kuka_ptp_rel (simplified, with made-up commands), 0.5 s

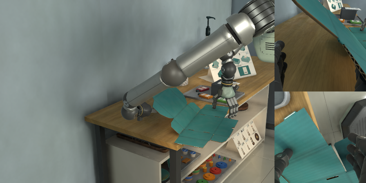R joints 72 43 -118 109 -53 -29 -18, 397 -220 761, 9 -2 -100, -97 21 -9, 104, tips 0 -63 144, 23 59 147, 0 59 147, -23 60 146. L joints 50 25 -77 35 -34 57 110, 638 100 830, 19 -94 -27, -98 -18 -6, 126, tips 0 76 145, 23 -74 147, 0 -74 147, -23 -74 147. Torso joints 807. Base. Camera -366 1399 1473, 61 -73 -32, -77 -63 -4

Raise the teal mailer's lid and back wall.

R: PTP_REL {A1 0.11, A2 -0.28, A3 0.17, A4 -0.57, A5 -0.49, A6 1.04, A7 0.05}
R: GRIP(101.9)
R: SET_thumb({thumb_x 0.0, thumb_y 1.8, thumb_z 0.9})
L: PTP_REL {A1 6.63, A2 -10.13, A3 -14.62, A4 -7.69, A5 0.82, A6 9.77, A7 2.49}
